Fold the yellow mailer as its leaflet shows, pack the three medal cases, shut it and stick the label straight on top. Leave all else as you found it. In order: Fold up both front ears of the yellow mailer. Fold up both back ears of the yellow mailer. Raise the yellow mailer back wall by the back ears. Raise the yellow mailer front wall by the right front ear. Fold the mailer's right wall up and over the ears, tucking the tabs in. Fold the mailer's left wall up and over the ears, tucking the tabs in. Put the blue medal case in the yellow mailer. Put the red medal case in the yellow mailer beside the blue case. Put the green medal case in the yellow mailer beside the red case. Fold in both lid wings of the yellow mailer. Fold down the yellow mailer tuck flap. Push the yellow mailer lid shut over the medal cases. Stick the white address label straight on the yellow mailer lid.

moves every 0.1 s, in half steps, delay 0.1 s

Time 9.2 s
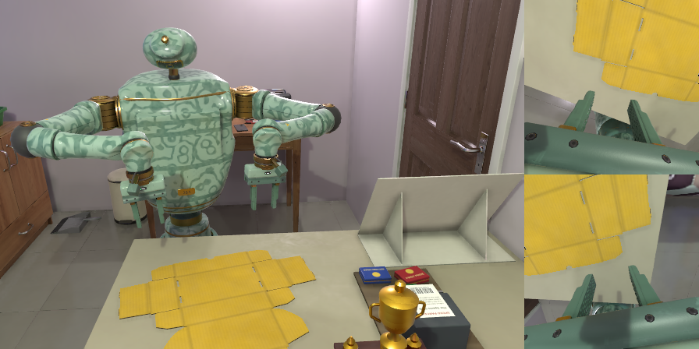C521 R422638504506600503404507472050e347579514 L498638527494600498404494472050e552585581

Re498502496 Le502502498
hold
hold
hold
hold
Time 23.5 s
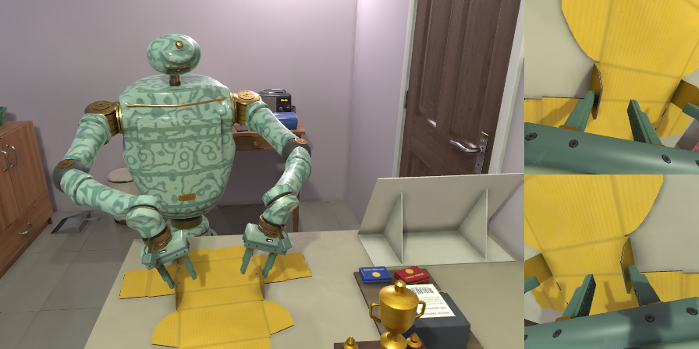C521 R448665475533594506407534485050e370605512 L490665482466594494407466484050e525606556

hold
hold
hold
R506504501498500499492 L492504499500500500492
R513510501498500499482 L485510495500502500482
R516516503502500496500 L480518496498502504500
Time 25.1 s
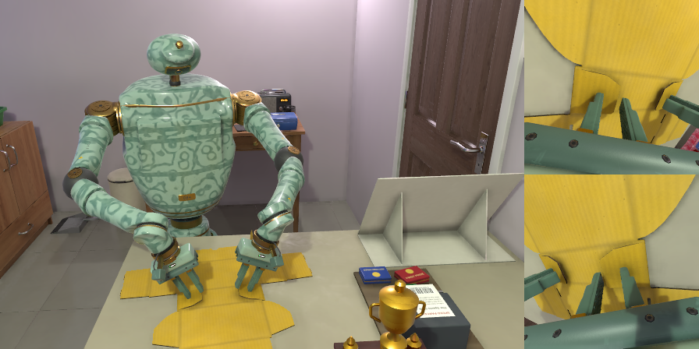C521 R454675476541591507410541485026e374610514 L483674481459591493410459485026e520611555

R460434496495500531500 L538434508505500469500
R459440495495500531500 L541440507506500470500
R460452491497500527504 L540448509506500472504
R472476488506500527500 L530458515505500469500
R487500486516498524500 L518468519505500467500
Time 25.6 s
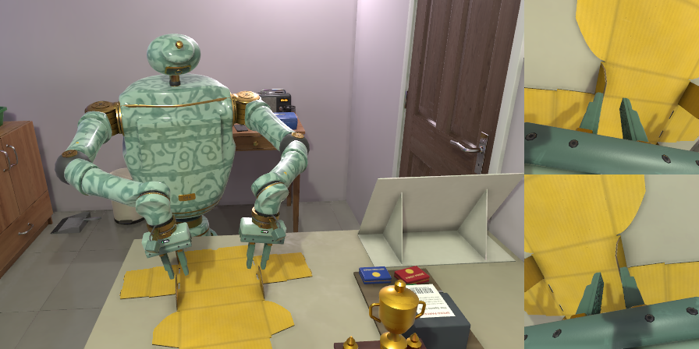C521 R444658474516599503403517484026e373596511 L493658483484599497403484484030e524599553

R494512484520498524500 L508482512505500478500
R494512484519498521500
R497506492510498513500
hold
hold
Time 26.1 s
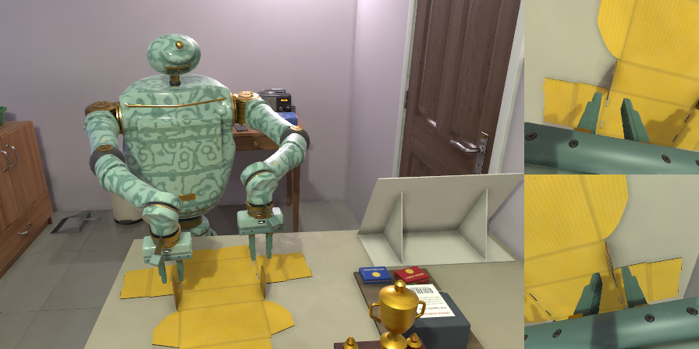C521 R441660471498598517401501484030e395595515 L496654485500600500401500484030e523595552

hold
R500526504
R501550509
R500558511
R501548509
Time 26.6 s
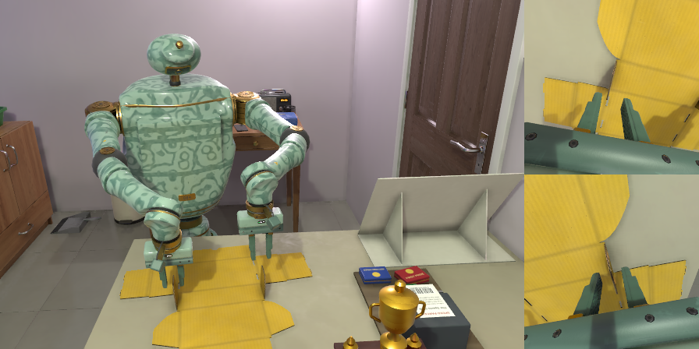C521 R441665472497598517401500484030e396598516 L496654485500600500401500484030e523595552

R499528506500500500500
hold
hold
R500498500500500500470
hold
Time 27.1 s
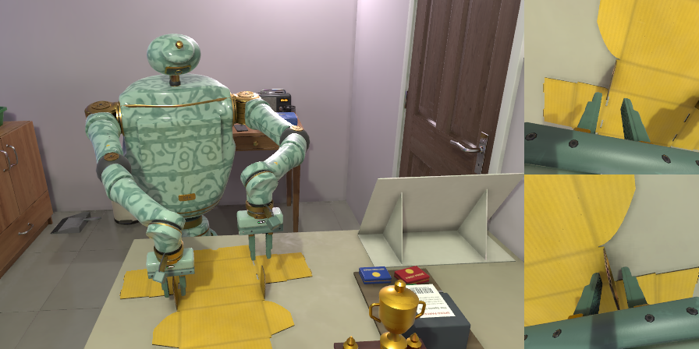C521 R441672473497598517401500484030e397602517 L496654485500600500401500484030e523595552

hold
hold
hold
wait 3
R499498502
hold
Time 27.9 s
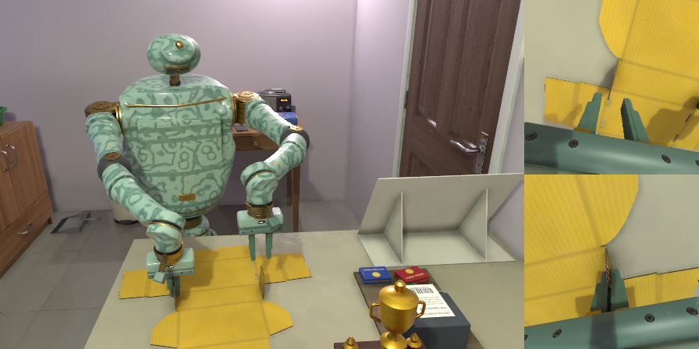C521 R441672473497598517401500484002e398602518 L496654485500600500401500484030e523595552

R499498502
hold
hold
R499496502487500499500 L500498504
R498492506476500496500 L499498506
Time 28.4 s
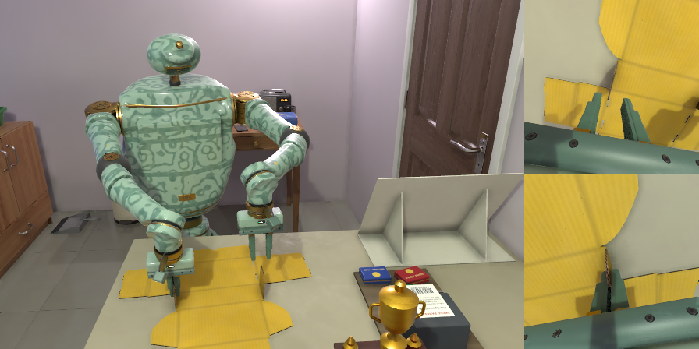C521 R441672473497599517401500484002e397602517 L496654485500600500401500484030e523595552

R496492509470500494500e410482472 L499498508
R497492512467500495500 L498500510
R497492512463500495500 L500500511
R496492514462500492500 L500500511
R496494514462498492500 L498498510
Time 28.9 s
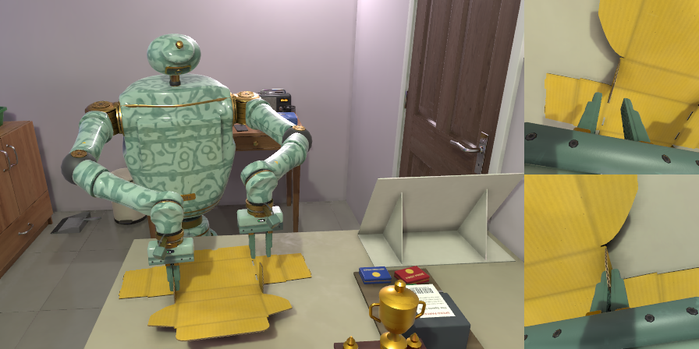C521 R441670475502599486401499484002e377598511 L496654487500600500401500484030e525595553

R498494514461498494500 L498498510
R498496514460500496500 L498498510
R499498513461500494500 L500500511
R497498512461498494500 L500500511
R496500514461498494500 L499500508
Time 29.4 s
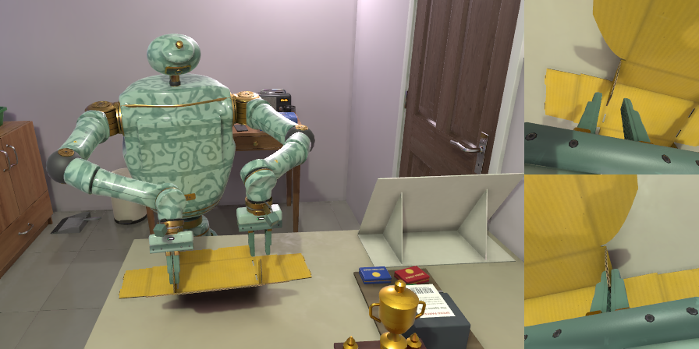C521 R440668478507589456401500484002e368596510 L495654489500600500401500484030e527595555

R497500512467500496500 L499510508
R499502506481500498500 L500542504
L501566503
L500570500
L498554499
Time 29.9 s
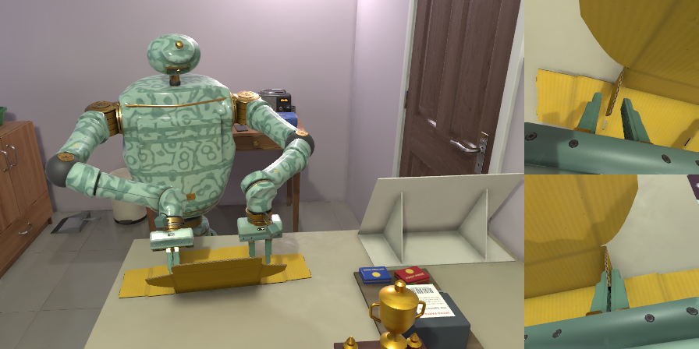C521 R440668481510577437401500484002e366599511 L495664491500600500401500484030e528600556

L500528500
hold
hold
L499498502500500500470
hold
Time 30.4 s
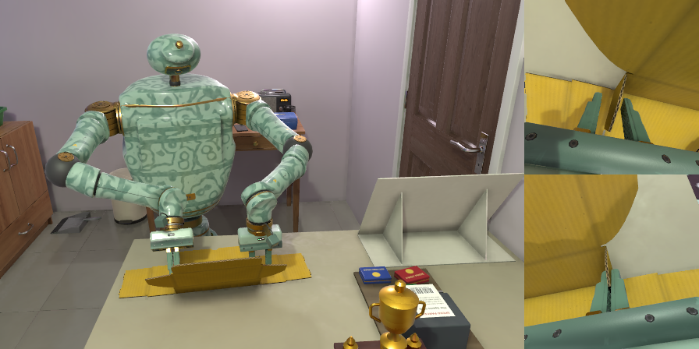C521 R440668481510577437401500484002e366599511 L495669491500600500401500484030e526604556

hold
hold
hold
hold
R500500500500500500500
hold
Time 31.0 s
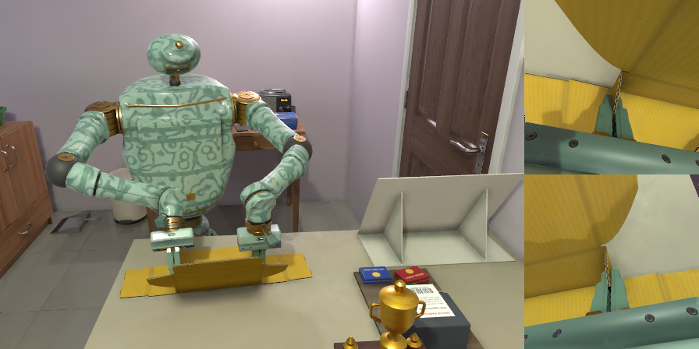C521 R440668481512577438401501483002e366599511 L495669491500600500401500485002e526604556

hold
hold
R499498502500500500500
hold
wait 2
R498500499499502502522
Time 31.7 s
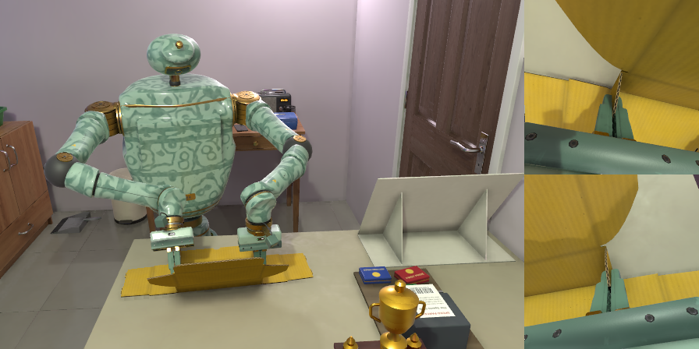C521 R441667482513578438402502482002e366599511 L495669491500600501401500485002e526604556

hold
hold
hold
R501498503
R494498524501502503500
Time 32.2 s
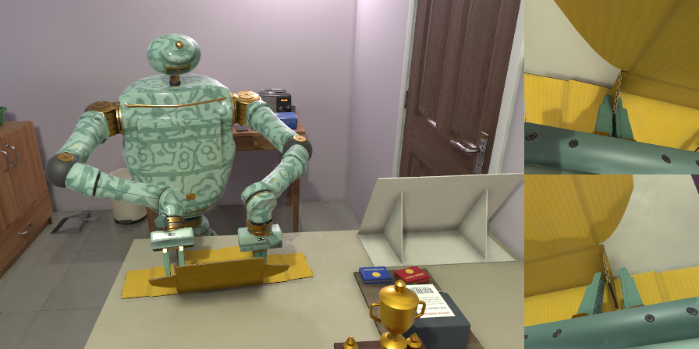C521 R440667481512578438401502483024e366599511 L495669491500600501401500484002e526603556

R486498553507502505500
R482496577511500505500
R483494591514500504500e499492497
R484494598516502503500e505488498
R483494599516500503500
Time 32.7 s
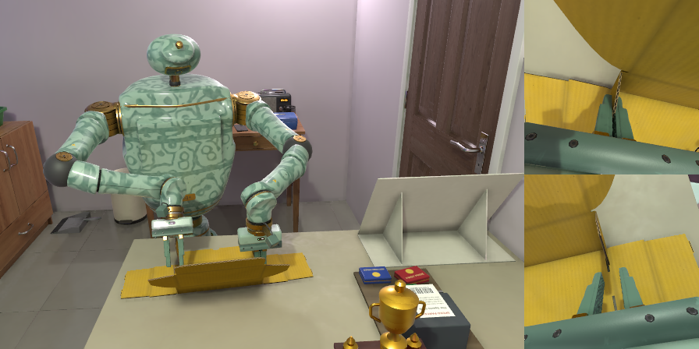C521 R437667499509583445401500484024e365599511 L495669491500600501401500484002e526604556

R483496595515500505500
R483502589514500504500
R488504573512500503500
R490506559510500502500
R494506534
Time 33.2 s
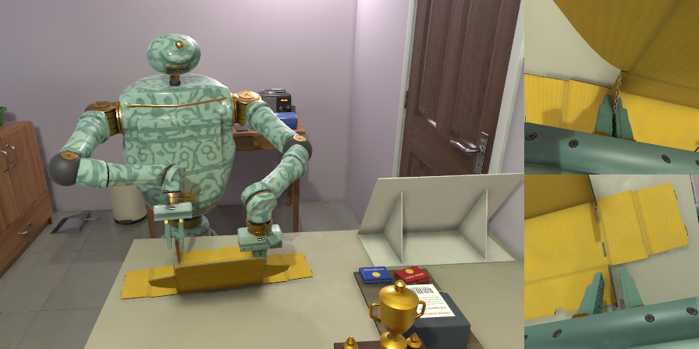C521 R433666521507589455401500483024e368598511 L495669491500600501401500484002e526603556

R499502513504500502500
R501500503
R500498500500502500494
hold
R499500502500500500494
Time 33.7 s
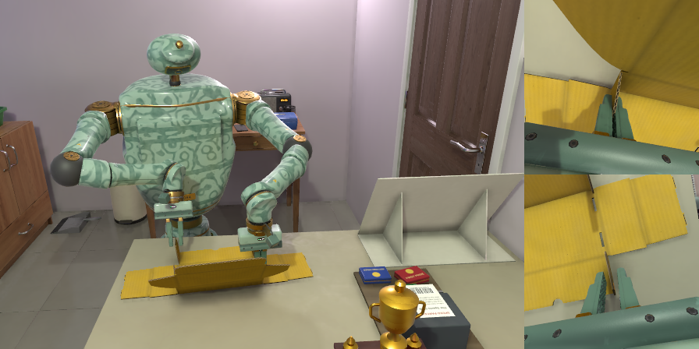C521 R433667524507590457401500484018e370598511 L495669491500600501401500484002e526603556

hold
R500500500500500500496
hold
R500498500500500500497
hold
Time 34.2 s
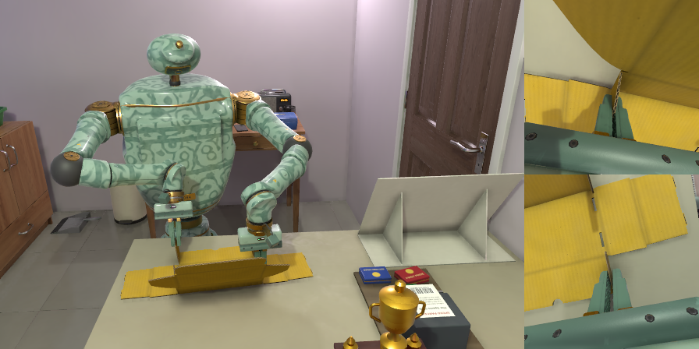C521 R433667524507590457401500484002e370598511 L495669491499600501401499484002e526603556

hold
hold
R497498497515500505500 L504500502486500496500
R500494489530502506500 L502500505476500494500
R501492487536502507500 L504500506482498497500
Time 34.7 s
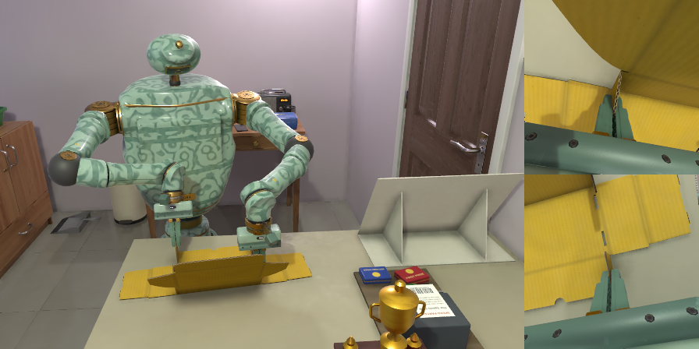C521 R433667523506593464401500483002e368598511 L495669491500600495401499484002e527604557

R500492485536502507500
R501492483538502508500
R501494483539502506500 L503500499499500497500
R503494484537502505500
R501496483536504507500
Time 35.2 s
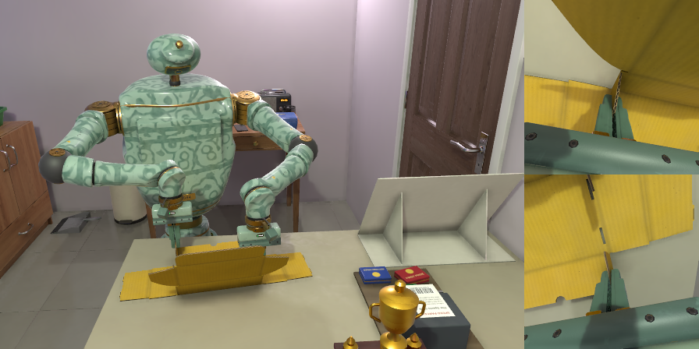C521 R434665519501600498402500483002e363596511 L495669492501600490401499483002e531604560

R502498481535502509500
R503498482536502507500
R503502482536502507500 L500500500
R503504482535502509500
R503508482534502508500
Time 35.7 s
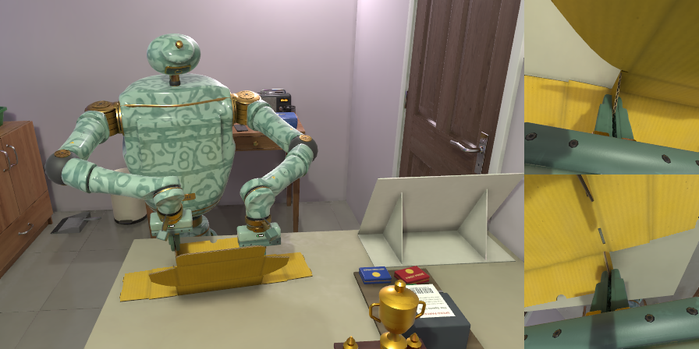C521 R434664514495594533401500483002e367597511 L495669492501600490401500483002e531604560

R502514481528502506500
R503520477506502502500
R503526473481502498500
R503530473468502497500
R502532475467504497500
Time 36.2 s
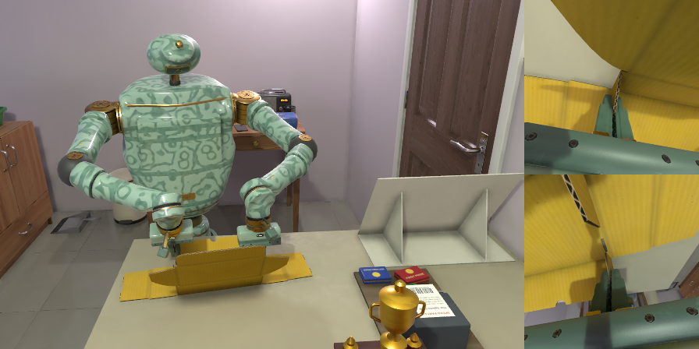C521 R435665509493589545402501482003e374599511 L495669492501600490401500483002e530604560

R501532477468502497500
R502532479468502497500 L500500500496502498500
R502534481470502498500 L500502504485502495500
R500534485473502497500 L501504509470500494500
R500534489475502498500 L500506511464500493500
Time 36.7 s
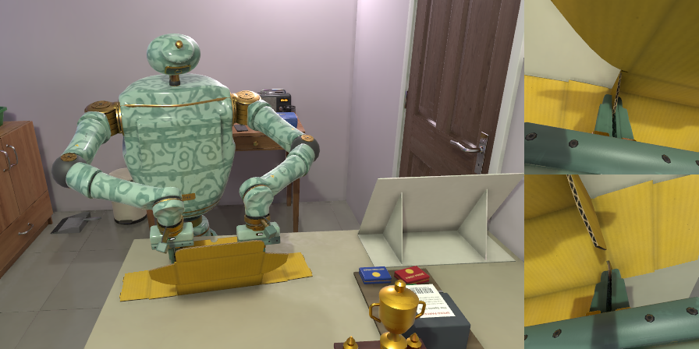C521 R436669503497598522401501483003e370600511 L495669492502599485401500483002e532605561

R499532491477500499500 L500508511464502493500
R500528496483500499500 L500508511465502491500
L500508511465500491500
L501510509464500493500
R498514506 L501510509466500494500
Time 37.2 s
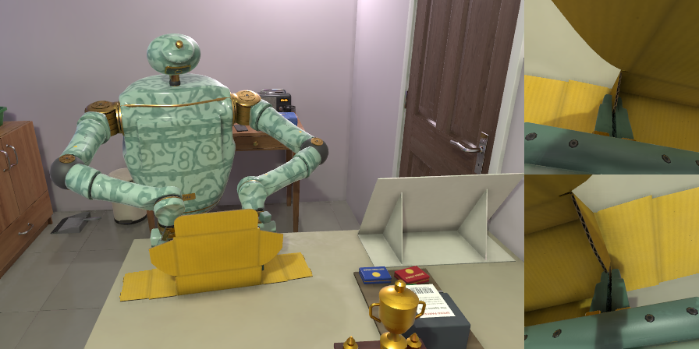C521 R437673500499600508401500484003e369601511 L494671495508586450401500483002e541610572

L501510509470500494500
L501512507474500495500
L500516504478500495500
L501518503483500495500
L501520503
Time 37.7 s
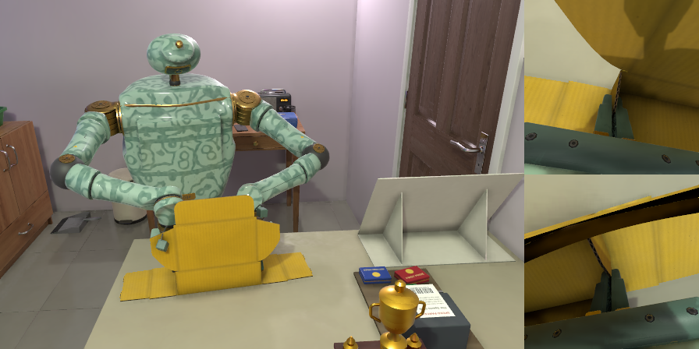C521 R437673501499600508401500485002e369601512 L494672497511571430401500484002e543617580

L500522504490500498500
hold
hold
R501500498500500500500
hold
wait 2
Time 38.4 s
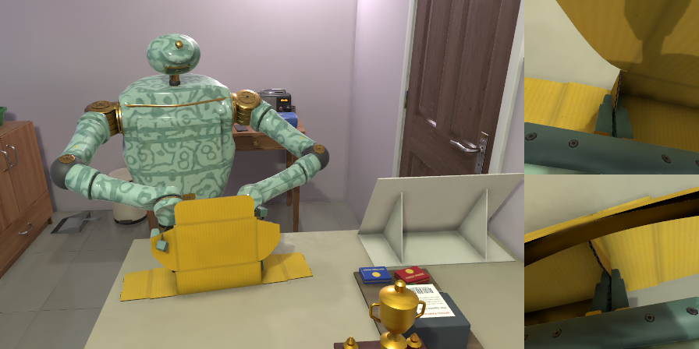C521 R437673500499600508401500485002e369601511 L494672497511569429401500484002e543618581

R500500500500500500516
hold
hold
R502500501
R502498501
R501480503497498501500
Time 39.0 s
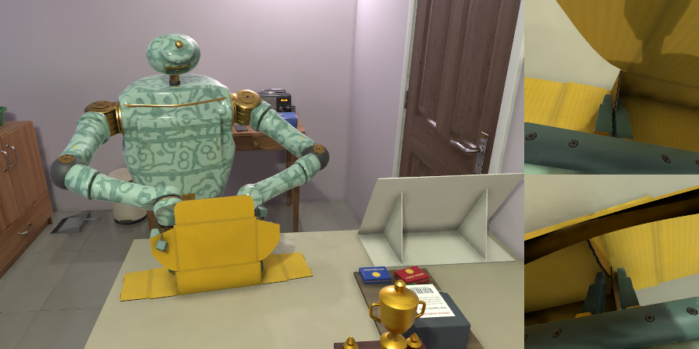C521 R437673501499600508401500485018e369601512 L494672497511569429401500484002e543618581

R498454506496498500526
R489432506494498499500
R477422499494500499500
R451446488496500498500
R423480477500500496500
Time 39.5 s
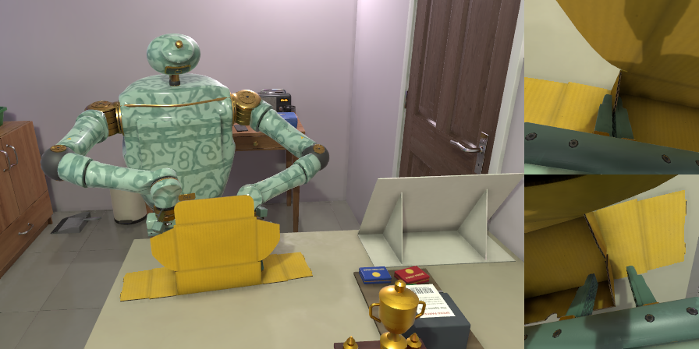C521 R434660501500600503401500484044e364592510 L494672497511569429401500484002e543618581

R406502470501500494500
R406510470500500496500
R417532475499500497500
R432558481498500495500
R450574489
